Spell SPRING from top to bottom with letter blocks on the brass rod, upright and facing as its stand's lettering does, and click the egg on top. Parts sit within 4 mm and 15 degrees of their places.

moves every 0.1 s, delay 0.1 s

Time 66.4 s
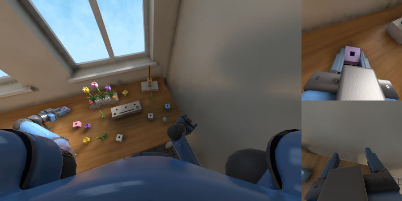C556 R567660318565557550561500421072e567647221 L333672348530557577593500464037e388627271 E500556

hold
hold
hold
hold
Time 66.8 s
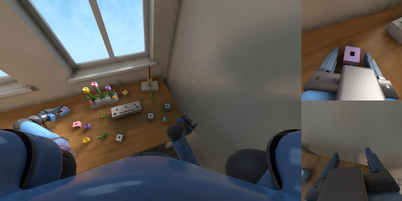C556 R567660318565557550561500421072e567647221 L333672348530557577593500464073e388627271 E500556

L498495494
L495487484
L495482480500495500500
L499482485499487500500
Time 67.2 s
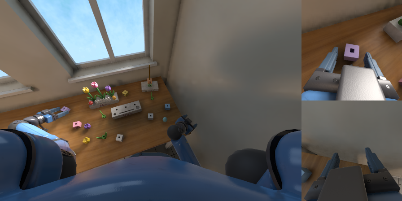C556 R567660318565557550561500421072e567647220 L332669344528557577594500465072e388628269 E500556

L503485493499480500500
L505489499500476500500
L506492502500475500500
L505494503500474500500
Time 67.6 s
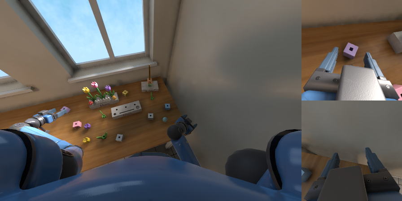C556 R567660318565557550561500421072e567647221 L333663341503558581600500496072e402639264 E500556

L504495503500474500500
L504496503499474500500
L504496503499474500500
L505496502500474500500
